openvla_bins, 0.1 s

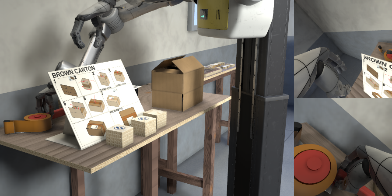R -439 78 1599, 0 97 24, -88 -12 47, 22, tips 15 29 135, 25 66 136, 6 69 136, -12 66 132. L -205 -188 1274, -2 97 23, 87 -10 48, 39, tips 14 -23 134, 24 -78 136, 7 -79 135, -11 -79 131. Base. Camera 485, 0 -97 -24

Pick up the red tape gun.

128 128 128 128 128 128 40 128 128 128 128 128 128 128 127 128 128 129 128 128 128 128 128 128 128 96 128 128 128 128 128 128 128 128 128 128 128 128 128 128 128
